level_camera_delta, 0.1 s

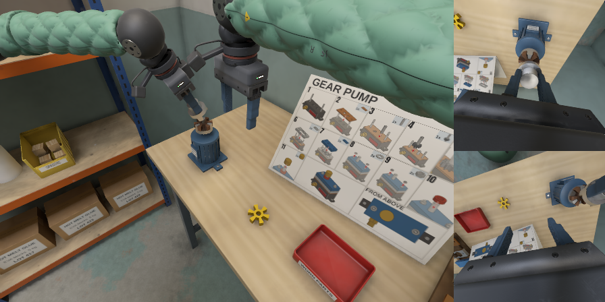R 21 271 407, 0 100 0, -59 0 81, 73. L -97 309 513, 35 91 23, -52 -1 86, 33. Camera 520, -2 68 73, 100 2 0

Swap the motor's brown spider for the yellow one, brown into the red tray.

R490505511500499500500 L490478516495500508467
